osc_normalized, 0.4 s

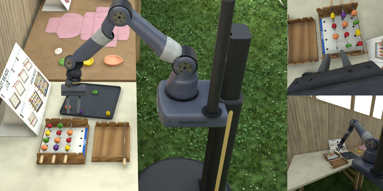R 568 70 115, 3 46 -89, 99 13 10, 34. Base. Camera 316 1633 1376, -4 -80 -60, -100 3 2

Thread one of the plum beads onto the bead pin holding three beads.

[-0.070, -0.467, 0.028, -0.410, -0.157, 0.151, 0.38, 0.000, 0.000, 0.000]
